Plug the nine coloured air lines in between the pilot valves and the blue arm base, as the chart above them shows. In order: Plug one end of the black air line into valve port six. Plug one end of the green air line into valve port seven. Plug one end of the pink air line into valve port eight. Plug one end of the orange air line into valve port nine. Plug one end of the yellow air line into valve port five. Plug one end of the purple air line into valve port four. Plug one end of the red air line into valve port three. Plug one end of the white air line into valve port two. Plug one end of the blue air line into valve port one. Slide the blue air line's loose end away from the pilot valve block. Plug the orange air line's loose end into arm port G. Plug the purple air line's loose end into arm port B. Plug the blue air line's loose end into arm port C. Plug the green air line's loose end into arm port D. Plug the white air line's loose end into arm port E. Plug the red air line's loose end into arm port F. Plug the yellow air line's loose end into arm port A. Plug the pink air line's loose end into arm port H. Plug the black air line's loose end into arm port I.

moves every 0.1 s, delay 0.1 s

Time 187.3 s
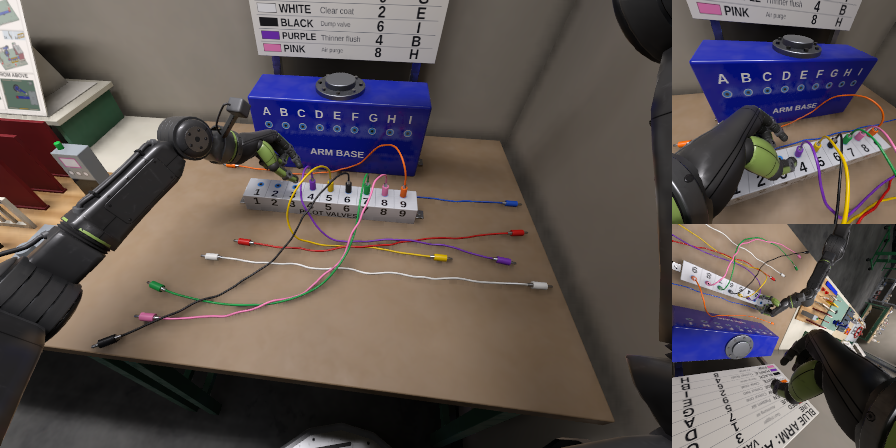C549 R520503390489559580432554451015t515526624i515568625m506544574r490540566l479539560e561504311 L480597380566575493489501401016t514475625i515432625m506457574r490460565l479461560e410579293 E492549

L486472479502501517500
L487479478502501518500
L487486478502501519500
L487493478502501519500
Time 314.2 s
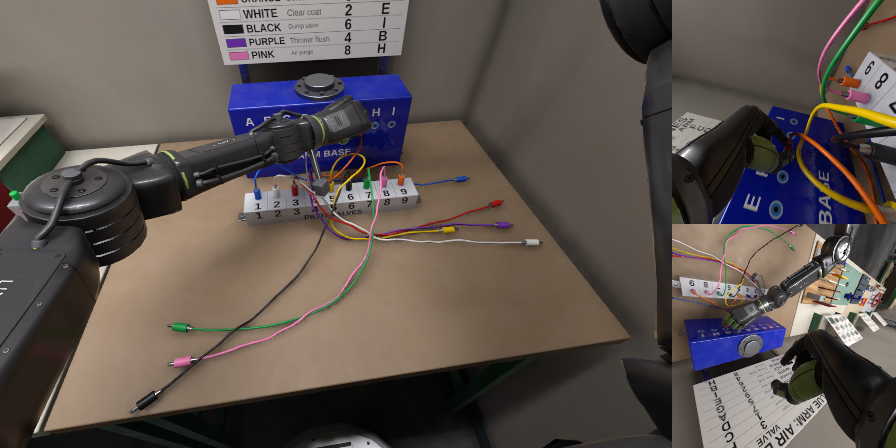C549 R520503390489560579431553450015t515526624i515568625m506544574r490540566l478539560e558505312 L515591405525560576414550489001t516464624i517442626m507455562r490457556l478458550e436557308 E492549

L493501512
L492501511
L491502511
L491503509
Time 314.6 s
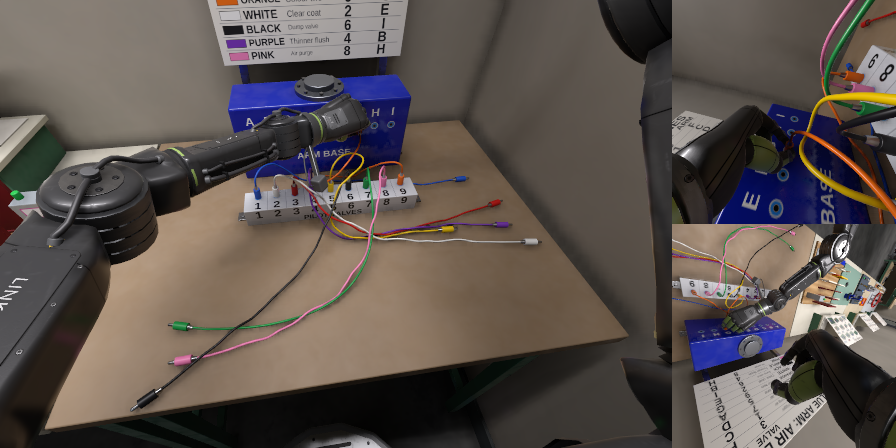C549 R520503391489560579431553450015t515526624i515568625m506544574r490540566l478539560e557505312 L514591408526560576414551489000t517463624i517441626m507455562r490457556l478458550e439557310 E492549

L489502509
L488502509
L488501510
L489500510
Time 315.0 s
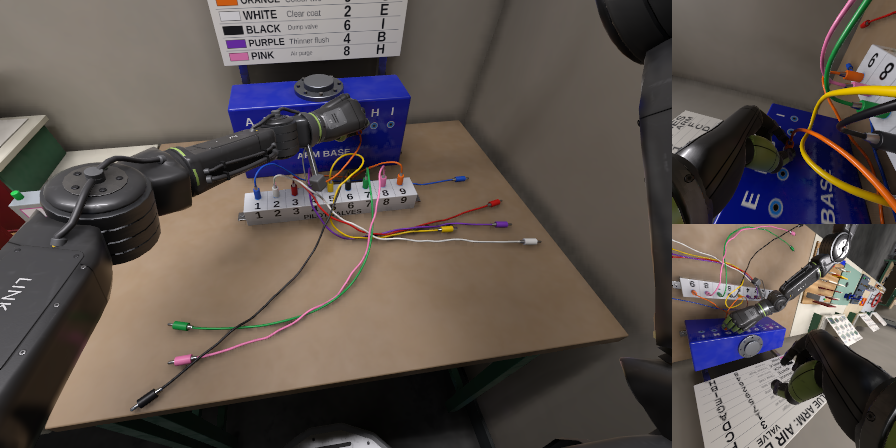C548 R520503391489560579431553450015t515526624i515568625m506544574r490540566l478539560e557505313 L514591409526560576414551490000t518462624i517440626m507455562r490457556l478458550e440557310 E492549

L490500510
L491500510
L491501509
L490502509
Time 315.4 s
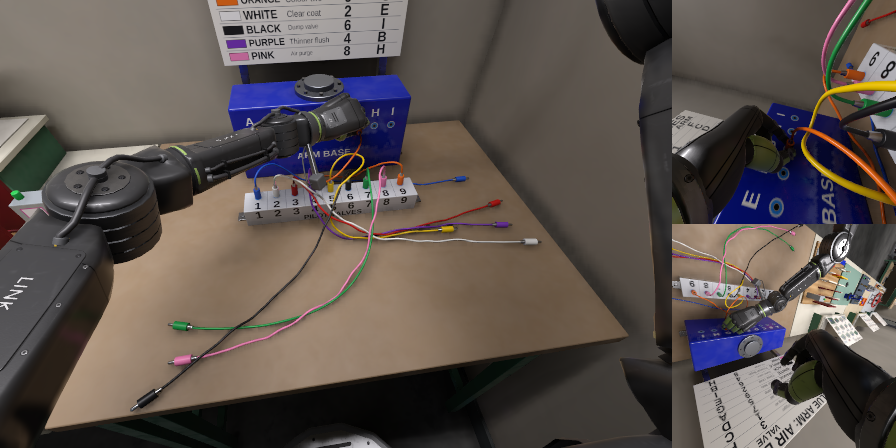C548 R520503391489560579431553450015t515526624i515568625m506544574r490540566l478539560e557505313 L514591409526560576414551490000t519462624i517440626m507455562r490457556l478458550e441556310 E492549

hold
L492501507
L497501501
L502501494
L503500494
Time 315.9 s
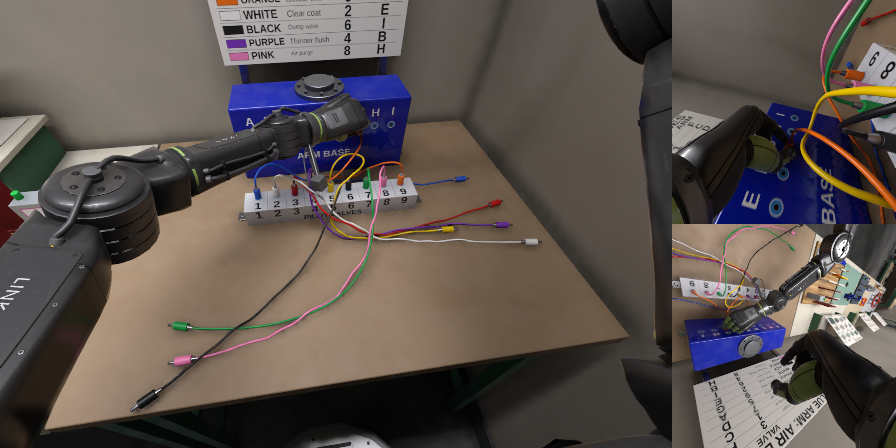C549 R520503391489560579431553450015t515526624i515568625m506544574r490540566l478539560e557505312 L514591408525560576414550489000t518462624i517440626m507455562r490457556l478458550e440557309 E492549

L502500495
hold
hold
L500499498
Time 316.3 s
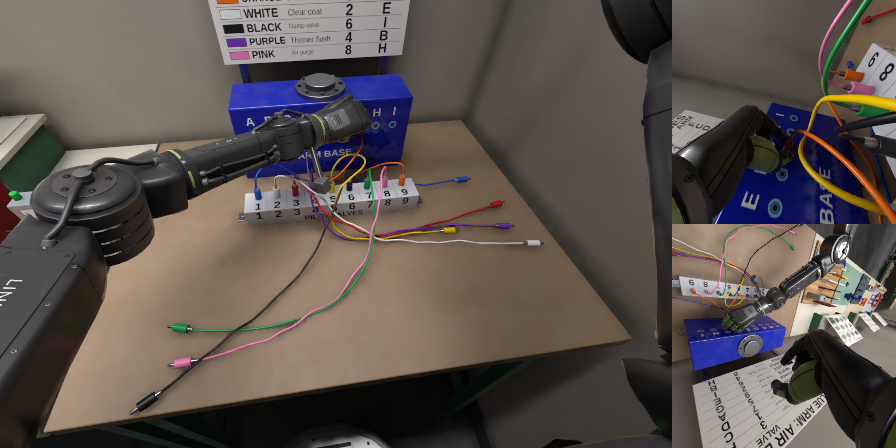C549 R520503390489560579432553450015t515526624i515568625m506544574r490540566l478539560e558505311 L515591407524559577414550488000t516462624i516440626m507455562r490457556l478458550e438557308 E492549

L499499500t502480492i503523491
Lt501493498i501508498
Lt500501500i500499500
Lt500503500i501497500
